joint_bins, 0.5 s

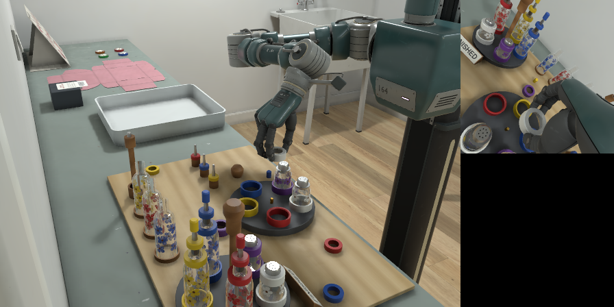R joints 82 33 -80 127 52 -91 77, 455 20 173, 0 0 -100, 97 23 0, 35, tips 15 20 124, 25 71 125, 5 71 125, -10 42 56, -22 41 51. Torso joints 616. Base. Camera 930 747 621, -39 -79 -47, -90 44 0

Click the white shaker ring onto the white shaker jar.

114 103 109 139 103 115 159 54 128 128 128 128 128 128 128 128 128 128 128 128 128 128 128 131 128 128 128
